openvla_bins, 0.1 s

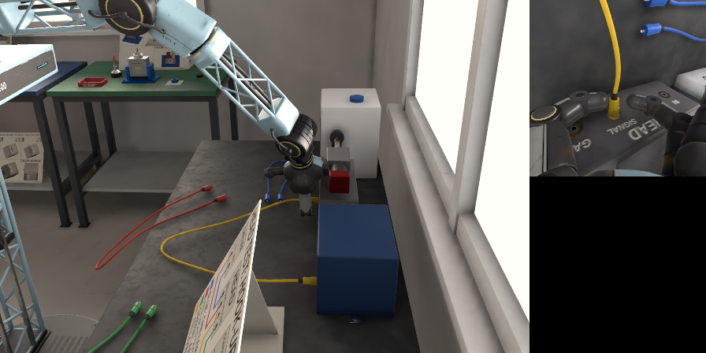R 124 63 1460, 18 57 80, 8 -82 57, 24, tips 0 -26 158, 30 125 157, 0 22 160, -30 125 156. Camera 749, -4 -90 -43

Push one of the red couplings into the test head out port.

127 126 127 128 128 128 38 128 128 128 128 128 128 128 129 128 128 128 128
